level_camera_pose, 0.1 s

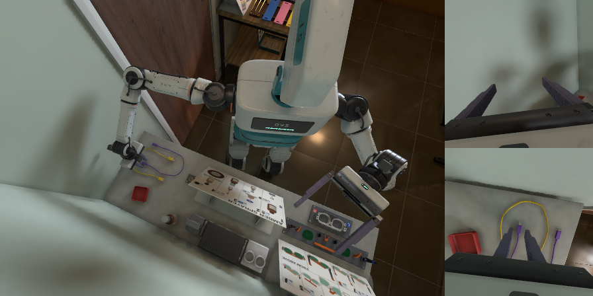R -463 1117 299, -3 100 1, 39 0 92, 32. L 229 596 -11, -79 7 -61, -60 12 79, 128. Base. Camera 1151, -3 95 32, 100 3 0
R384779325497600501539500592032 L557649247421507439440512579128 B500500500

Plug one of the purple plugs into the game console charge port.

R384784325497600501539500592032
